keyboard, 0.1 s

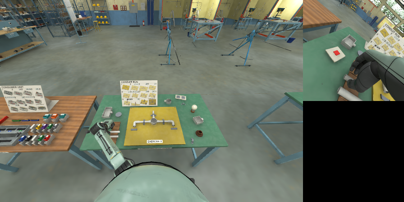R -387 847 472, 0 100 0, -2 0 100, 28, tips 19 33 148, 31 80 150, 8 79 150, -13 48 80. Base. Head 0 45. Camera 891, 0 71 71, 100 0 0

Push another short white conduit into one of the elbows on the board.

> a1 f8
